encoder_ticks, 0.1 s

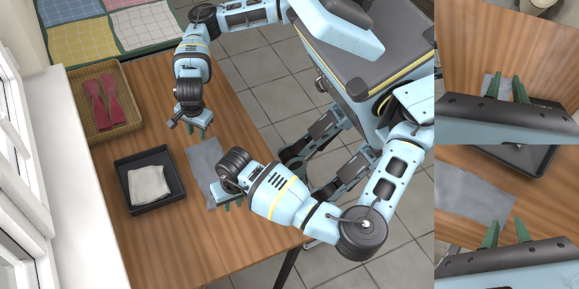R joints 101 28 -78 96 78 -94 30, 508 -112 74, -4 3 -100, 59 -81 -5, 33. L joints 115 39 -89 101 87 -89 -28, 513 179 113, -1 0 -100, 100 0 -1, 25. Torso joints 380. Base. Camera 751 629 1148, -22 -52 -83, -92 39 0
3200,2372,1161,3144,2932,974,2384,33,3353,2491,1032,3199,3038,1038,1730,25,380,0,0,2048

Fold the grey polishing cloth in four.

3183,2376,1164,3164,2907,978,2504,33,3353,2491,1032,3199,3038,1038,1729,25,380,0,0,2048
